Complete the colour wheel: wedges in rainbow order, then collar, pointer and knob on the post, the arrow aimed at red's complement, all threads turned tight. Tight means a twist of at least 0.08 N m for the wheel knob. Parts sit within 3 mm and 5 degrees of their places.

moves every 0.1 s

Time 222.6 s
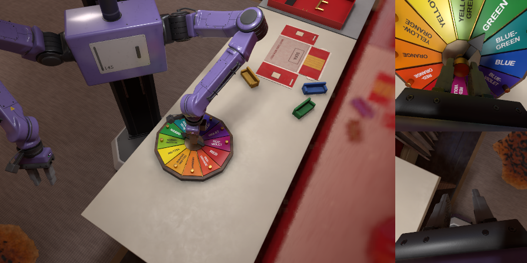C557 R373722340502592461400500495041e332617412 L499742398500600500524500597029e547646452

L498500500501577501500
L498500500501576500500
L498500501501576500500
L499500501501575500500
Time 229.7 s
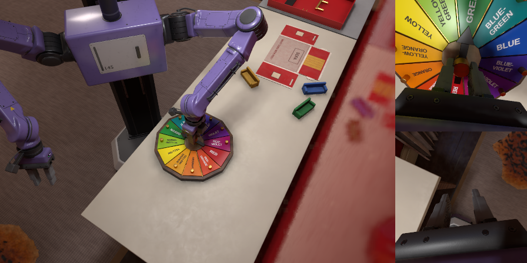C557 R373722340502592461400500495041e332617412 L498743398500600499554500584029e547646452

L499500501501575500500
L499500501501574500500
L499500501501567500500
L499500501501556500500
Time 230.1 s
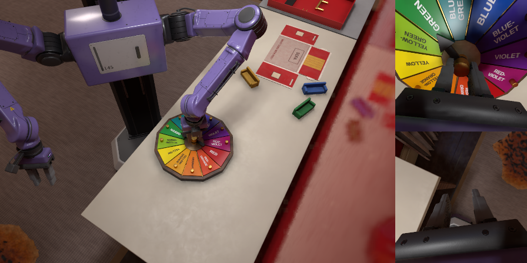C557 R373722340502592461400500495041e332617412 L498743397500600500598500521029e546644451

L499500501501537500500
L499500501501520500500
hold
hold
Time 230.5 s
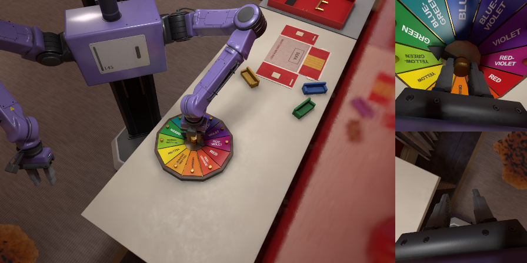C557 R373722340502592461400500495041e332617412 L498743397500600500598500480029e545643451

hold
hold
L499500501500487500510
L499500501500472500509
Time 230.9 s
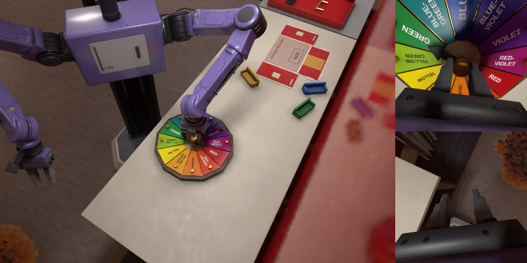C557 R373722340502592461400500495041e332617412 L498743398500600500599500484040e545643451

L500500501500452500500
L500500500500439499500
L501500500501430499500
L500500500500426500500
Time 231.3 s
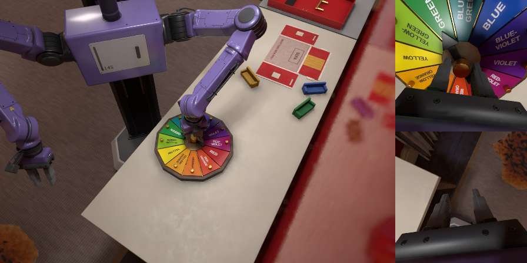C557 R373722340502592461400500495041e332617412 L498743398500600501590499545038e546644451

L500500500500425500500
L500500500500425500500
L500500500500425500500
L500500500500424500500
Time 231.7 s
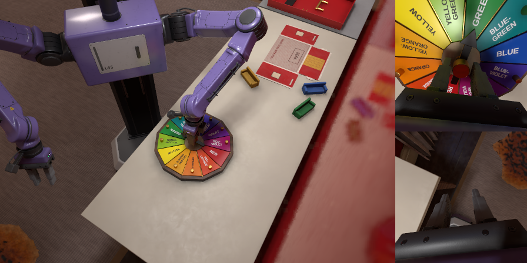C557 R373722340502592461400500495041e332617412 L498743398500600501531499595038e547646452

L500500500500424499500
L500500500500424499500
L500500500500425499500
L500500500500425500500
